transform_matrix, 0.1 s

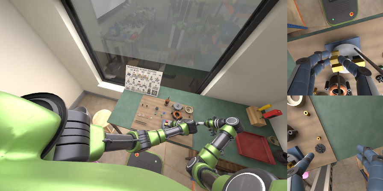R 455 -386 158, -1 -3 -100, -26 -96 3, 108, tips 0 -63 145, 12 62 146, -12 62 146. L 398 -155 100, 0 -2 -100, 33 94 -2, 17, tips 0 15 145, 12 -22 147, -12 -17 149. Base. Camera 102 19 961, 54 17 -82, 29 -96 0
right matrix: 0.965 -0.263 -0.005 0.455 -0.263 -0.964 -0.029 -0.386 0.003 0.030 -1.000 0.158; gripper: 0.108; thumb: 0.000 -0.063 0.145; index: 0.012 0.062 0.146; middle: -0.012 0.062 0.146
left matrix: -0.943 0.332 -0.004 0.398 0.332 0.943 -0.016 -0.155 -0.001 -0.016 -1.000 0.100; gripper: 0.017; thumb: 0.000 0.015 0.145; index: 0.012 -0.022 0.147; middle: -0.012 -0.017 0.149
base: 0.000 0.000 0.000

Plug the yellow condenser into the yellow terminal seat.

right matrix: 0.965 -0.263 -0.005 0.454 -0.263 -0.964 -0.029 -0.387 0.003 0.030 -1.000 0.158; thumb: 0.000 -0.063 0.146; index: 0.012 0.062 0.147; middle: -0.012 0.062 0.147
left matrix: -0.940 0.340 -0.001 0.398 0.340 0.940 -0.028 -0.154 -0.008 -0.027 -1.000 0.099; gripper: 0.002; thumb: 0.000 0.009 0.143; middle: -0.012 -0.008 0.146
